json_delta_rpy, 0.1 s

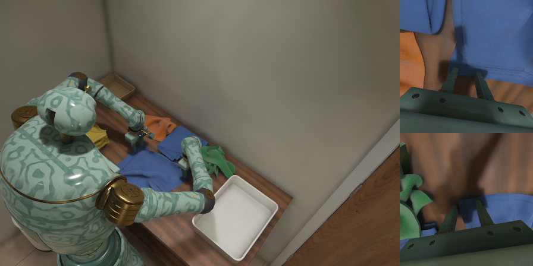R 502 -168 28, 0 0 -100, -100 0 0, 42. L 449 123 32, 0 0 -100, -100 0 0, 40. Base. Camera -179 -615 1249, 57 34 -75, 61 -78 10

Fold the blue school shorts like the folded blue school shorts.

{"right": {"position": {"x": 0.3, "y": -0.5, "z": -1.6}}, "left": {"position": {"x": 0.7, "y": 0.3, "z": -1.4}}}
